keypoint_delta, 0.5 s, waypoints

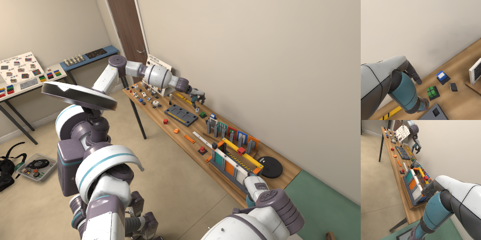R 183 721 295, 0 100 0, 13 0 99, 119, tips 21 -14 152, 30 130 154, 6 130 154. L 44 917 1135, 1 100 2, -83 1 -55, 28, tips 22 -23 153, 22 -89 155, 8 -54 93. Camera 1065, -7 68 73, 99 11 0

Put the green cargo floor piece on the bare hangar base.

R500500500500501500500501500t500500500i500500500m500500500 L530586523506501504498500499t500498500i500498499m500500500
